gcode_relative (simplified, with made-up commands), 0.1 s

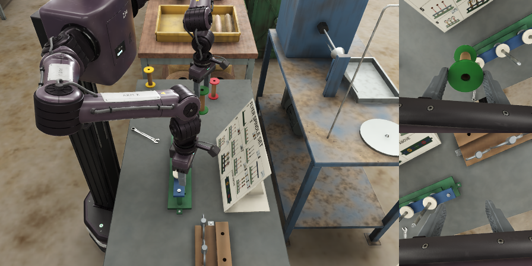R 451 -301 311, 0 1 -100, -1 -100 -1, 62. L 400 70 348, 0 0 -100, -31 -95 0, 54. Base. Camera 642 -888 1124, -18 68 -72, 96 27 2

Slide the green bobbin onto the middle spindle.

T2 G91 G1 X-12.2 Y-19.3 Z2.6 A0.0 B-0.1 C-2.2 S50.1
